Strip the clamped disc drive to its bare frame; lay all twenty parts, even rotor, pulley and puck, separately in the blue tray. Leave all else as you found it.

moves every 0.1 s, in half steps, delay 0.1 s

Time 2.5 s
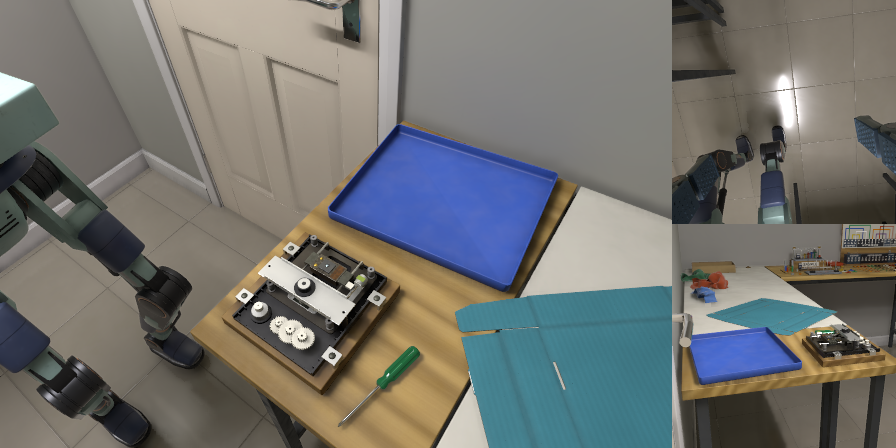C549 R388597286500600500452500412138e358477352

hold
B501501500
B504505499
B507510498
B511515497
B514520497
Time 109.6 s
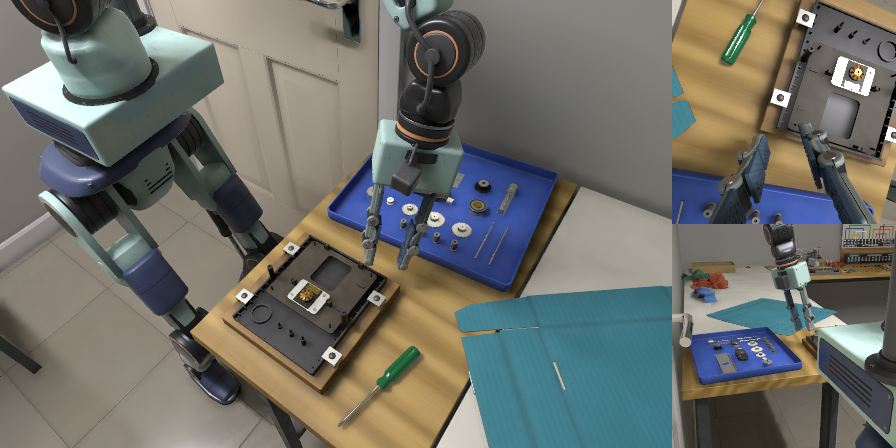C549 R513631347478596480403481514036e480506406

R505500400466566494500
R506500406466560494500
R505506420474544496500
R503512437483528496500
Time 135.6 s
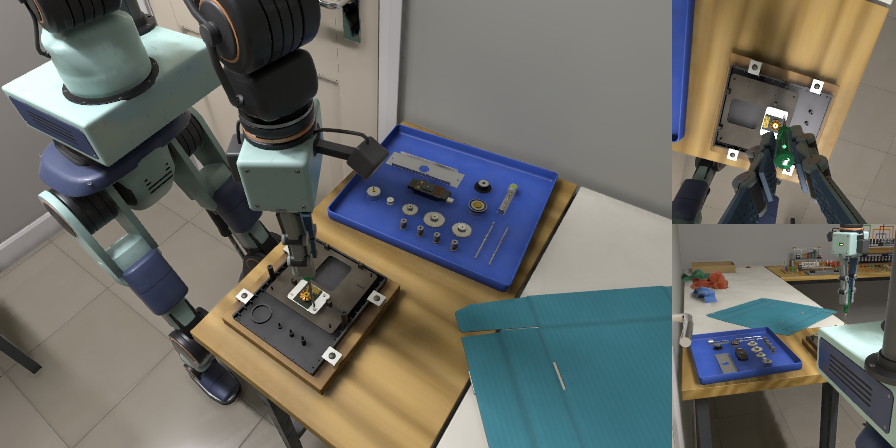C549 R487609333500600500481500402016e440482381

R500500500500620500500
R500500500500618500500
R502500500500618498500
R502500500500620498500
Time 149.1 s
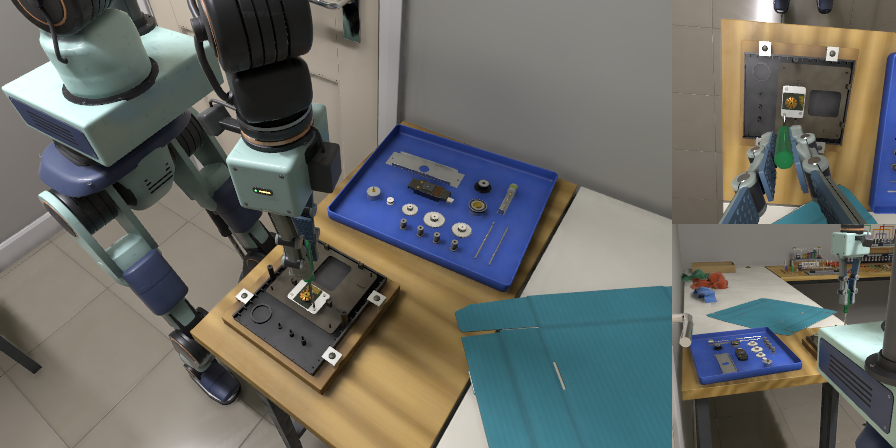C549 R487609333500600500540500592016e457486396

R498500500500524500500
R500500500
R500500500500500500500
R500500500500502500500
R500500500500512500500
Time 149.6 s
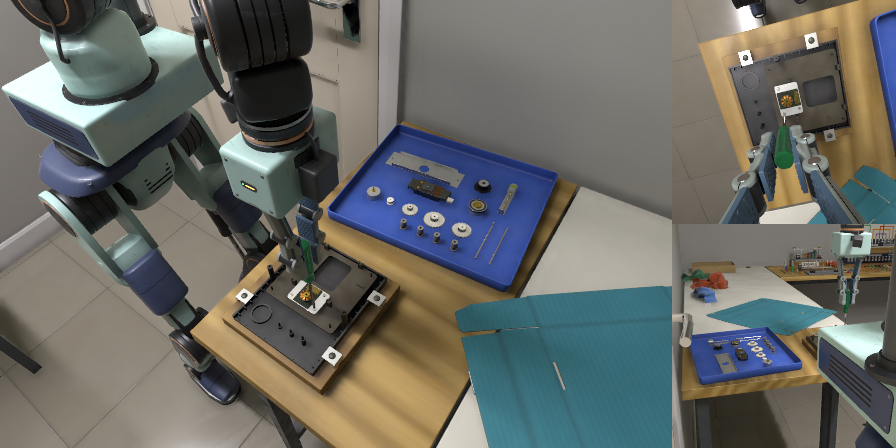C549 R487609333500600500558500582016e459487398

R500502500500522500500
R500506500500516500500
R500506500
R500504500
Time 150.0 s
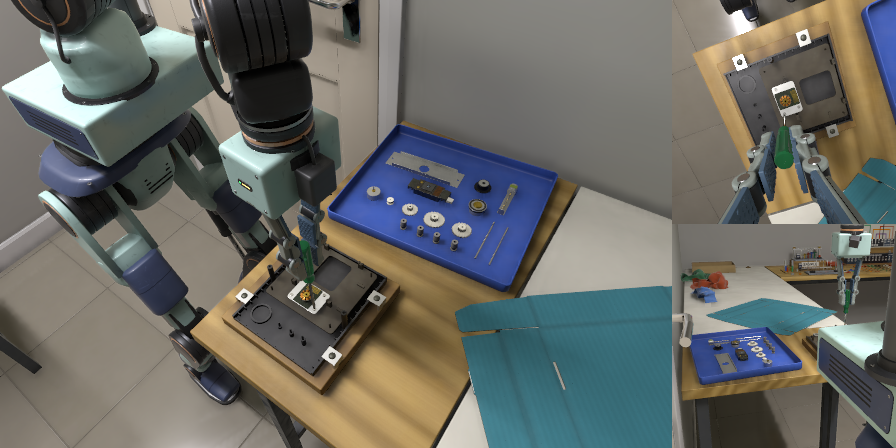C549 R487610333500600500566500575016e460488399

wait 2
R500502500
R498500500
R499500502
hold
R500502502
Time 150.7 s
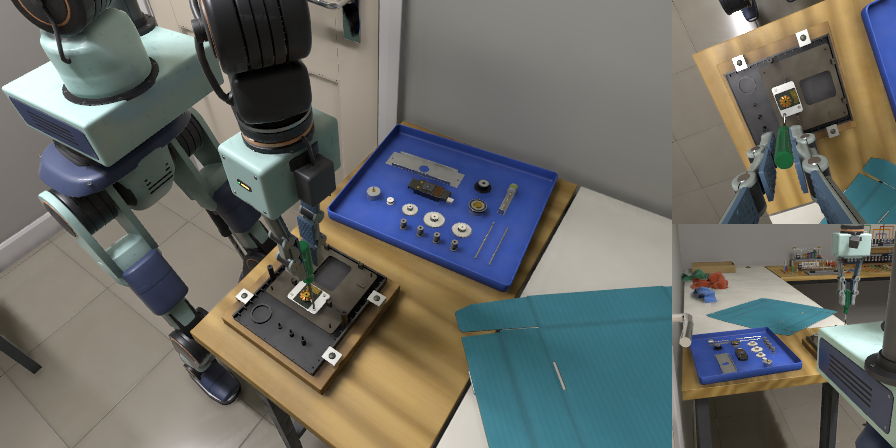C549 R486610333500600500566500575016e460488399

R500504500
hold
hold
R500504500502482500500
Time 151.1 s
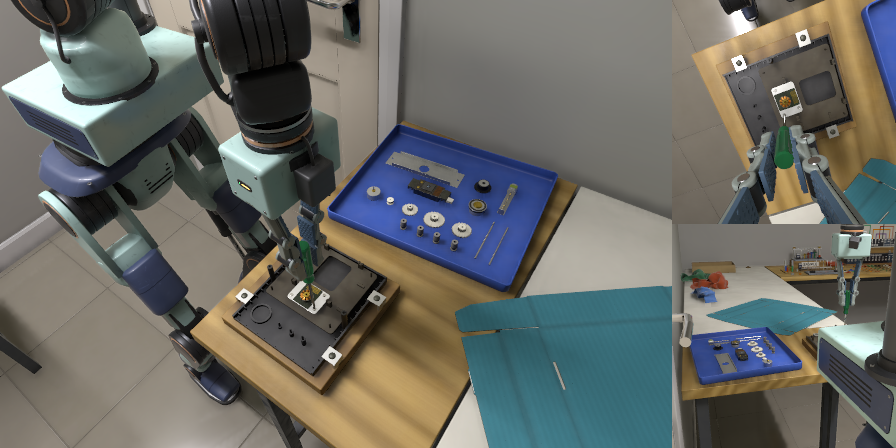C549 R486610333500600499566500575016e460488399

R500504500502460501500
R500506500500426502500
R500506500500398500500
R500506500500382500500
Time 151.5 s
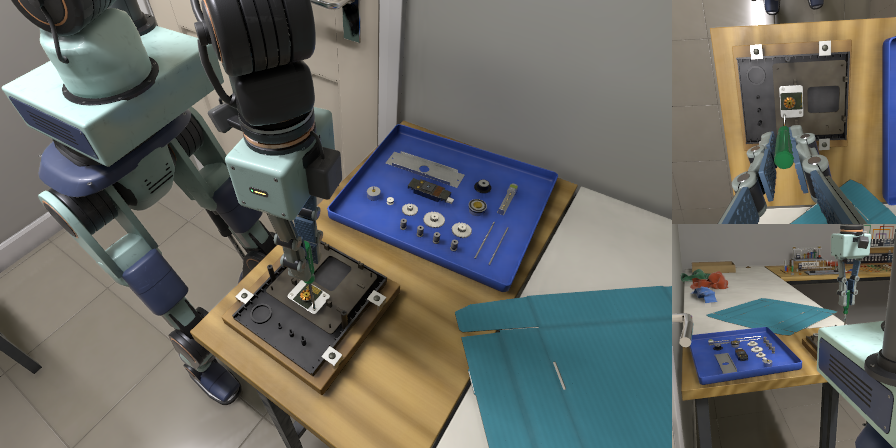C549 R487610333500600500531500595016e458487397

R502506500500382500500
R502504500500378500500
R502504500500378500500
R500504500500380500500
